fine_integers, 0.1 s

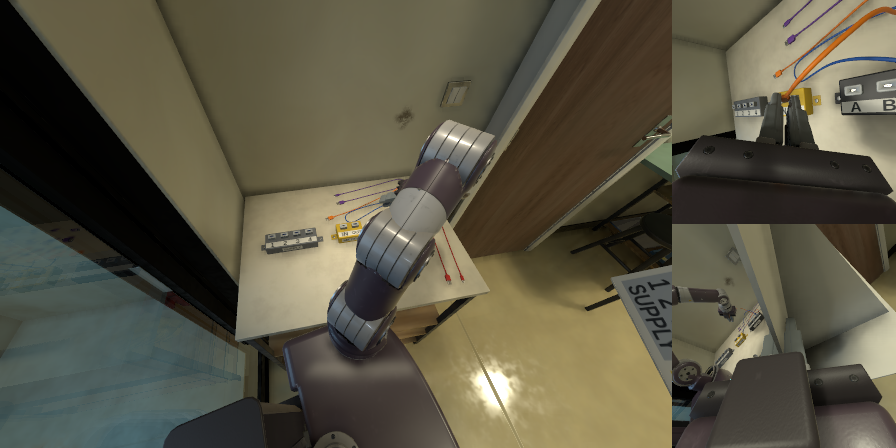R 468 -265 336, 43 88 -22, 72 -48 -49, 7. L 302 517 173, -46 59 -66, 58 -36 -73, 10. Base. Head 70 52. Camera -32 70 735, 21 58 -79, 94 -34 0
46768,-26484,33585,-18441,-5527,-10475,714,30188,51700,17275,-20727,-10063,2164,960,0,0,0,12207,9074

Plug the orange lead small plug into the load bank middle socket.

46775,-26503,33659,-18290,-5518,-10587,0,33637,49153,15412,-20064,-11234,-309,0,1,4,-3,12193,9075
